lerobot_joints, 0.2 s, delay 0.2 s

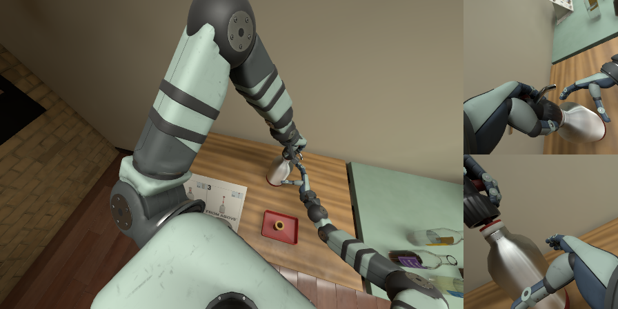R joints 57 25 61 75 -41 1 -25, 516 44 128, 2 99 -17, 100 -2 0, 81, tips 13 -23 95, 18 104 94, 3 106 94, -10 108 91. L joints 137 3 20 114 7 11 -16, 513 75 263, 0 0 -100, -92 40 0, 42, tips 12 -10 105, 18 -63 105, 4 -67 105, -11 -63 102. Torso joints 814. Base. Head 40 58. Camera 109 44 774, 41 34 -85, 64 -77 0
{"right_j1.pos": 56.9, "right_j2.pos": 24.9, "right_j3.pos": 61.1, "right_j4.pos": 75.2, "right_j5.pos": -41.1, "right_j6.pos": 0.8, "right_j7.pos": -24.8, "right_grip.pos": 100, "right_thumb_x.pos": 12.8, "right_thumb_y.pos": -23.4, "right_thumb_z.pos": 95.5, "right_index_x.pos": 17.7, "right_index_y.pos": 103.9, "right_index_z.pos": 94.1, "right_middle_x.pos": 3.2, "right_middle_y.pos": 106.1, "right_middle_z.pos": 94.0, "right_ring_x.pos": -10.2, "right_ring_y.pos": 107.5, "right_ring_z.pos": 91.1, "left_j1.pos": 137.4, "left_j2.pos": 2.8, "left_j3.pos": 20.3, "left_j4.pos": 114.0, "left_j5.pos": 6.9, "left_j6.pos": 10.9, "left_j7.pos": -16.1, "left_grip.pos": 52, "left_thumb_x.pos": 11.9, "left_thumb_y.pos": -10.3, "left_thumb_z.pos": 104.6, "left_index_x.pos": 18.4, "left_index_y.pos": -63.0, "left_index_z.pos": 105.4, "left_middle_x.pos": 4.0, "left_middle_y.pos": -67.3, "left_middle_z.pos": 105.4, "left_ring_x.pos": -10.7, "left_ring_y.pos": -63.1, "left_ring_z.pos": 102.1, "t1.pos": 814.5, "forward.pos": 0.0, "left.pos": 0.0, "turn_left.pos": 0.0, "pan.pos": 39.8, "tilt.pos": 57.6}

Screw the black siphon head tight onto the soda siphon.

{"right_j1.pos": 56.5, "right_j2.pos": 23.2, "right_j3.pos": 61.4, "right_j4.pos": 74.1, "right_j5.pos": -40.9, "right_j6.pos": 1.6, "right_j7.pos": -24.9, "right_grip.pos": 100, "right_thumb_x.pos": 12.8, "right_thumb_y.pos": -27.8, "right_thumb_z.pos": 92.5, "right_index_x.pos": 17.7, "right_index_y.pos": 106.4, "right_index_z.pos": 93.2, "right_middle_x.pos": 3.2, "right_middle_y.pos": 107.2, "right_middle_z.pos": 94.7, "right_ring_x.pos": -10.3, "right_ring_y.pos": 106.9, "right_ring_z.pos": 90.4, "left_j1.pos": 136.2, "left_j2.pos": 2.5, "left_j3.pos": 20.1, "left_j4.pos": 113.7, "left_j5.pos": 6.7, "left_j6.pos": 11.9, "left_j7.pos": -16.2, "left_grip.pos": 34, "left_thumb_x.pos": 14.9, "left_thumb_y.pos": -46.3, "left_thumb_z.pos": 93.6, "left_index_x.pos": 17.2, "left_index_y.pos": -43.9, "left_index_z.pos": 100.4, "left_middle_x.pos": 3.6, "left_middle_y.pos": -53.3, "left_middle_z.pos": 101.5, "left_ring_x.pos": -10.2, "left_ring_y.pos": -57.7, "left_ring_z.pos": 101.0, "t1.pos": 814.5, "forward.pos": 0.0, "left.pos": 0.0, "turn_left.pos": 0.0, "pan.pos": 39.7, "tilt.pos": 57.5}
